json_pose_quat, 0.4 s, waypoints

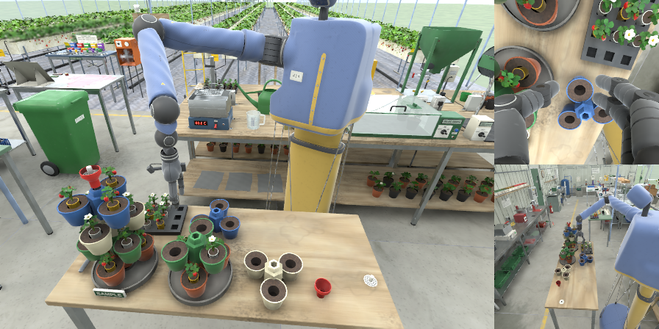R 777 -237 231, 0 0 -100, -73 -68 0, 52, tips 0 -38 177, 15 37 179, -15 37 178. Base. Camera 1279 432 895, -70 -47 -54, -56 83 1
{"arm": {"position": [0.777, -0.237, 0.231], "rotation": [0.001, 0.917, -0.399, 0.002], "gripper": 0.052, "thumb": [0.000, -0.038, 0.177], "index": [0.015, 0.037, 0.179], "middle": [-0.015, 0.037, 0.178]}, "base": [0.000, 0.000, 0.000]}

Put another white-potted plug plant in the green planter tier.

{"arm": {"position": [0.728, -0.366, 0.181], "rotation": [0.001, 0.977, -0.213, 0.002], "gripper": 0.051}}
